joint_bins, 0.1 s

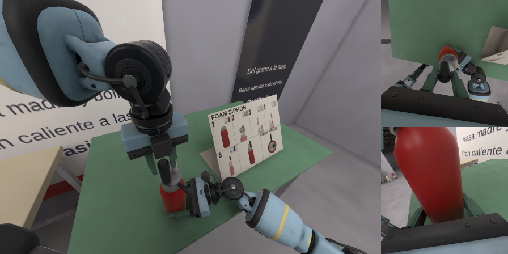R joints 68 20 -68 94 -64 46 -75, 377 122 55, -30 93 -19, 95 31 0, 76. L joints 159 34 -108 123 -57 79 117, 367 119 269, 0 0 -100, 61 -80 0, 34. Torso joints 402. Base. Head 12 37. Camera 200 18 521, 78 17 -60, 21 -98 0

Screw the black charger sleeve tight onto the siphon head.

128 128 128 128 128 128 128 150 128 128 128 128 128 128 129 45 128 128 128 128 128 128
